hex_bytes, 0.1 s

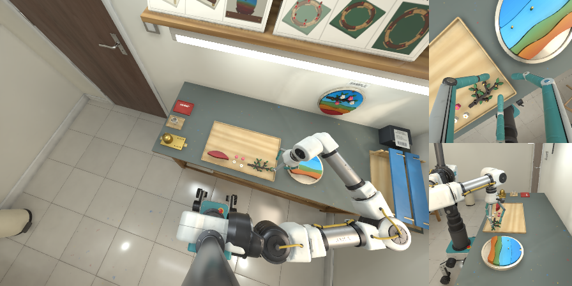R 363 867 198, 1 100 1, 11 1 -99, 59, tips 0 -36 199, 31 18 200, -31 18 199. Base. Camera 946, -1 93 36, 100 1 0

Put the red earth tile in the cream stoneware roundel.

6DF7708037FC7F6763A91800800800800800800800800800800800800
